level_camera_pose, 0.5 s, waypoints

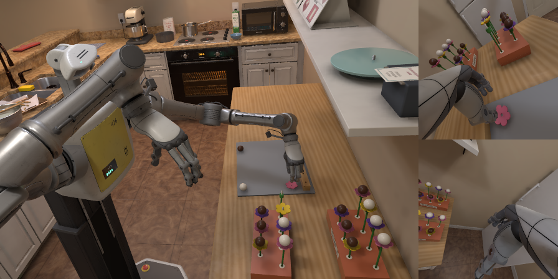R -123 428 578, 0 100 0, 81 0 -59, 104, tips 9 -10 133, 25 112 135, 7 113 135, -11 113 131. L 264 889 1069, 0 100 0, -15 0 99, 43, tips 14 -21 134, 26 -80 135, 7 -80 136, -11 -44 71. Base. Camera 1776, -6 53 85, 99 11 0
R469607394500600500581500441104t500500500i500500500m500500500r500500500 L566722517500600500485500599043t500500500i500500500m500500500r500500500 B500500500

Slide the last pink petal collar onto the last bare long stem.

L567727522500600500490500600043r500500499
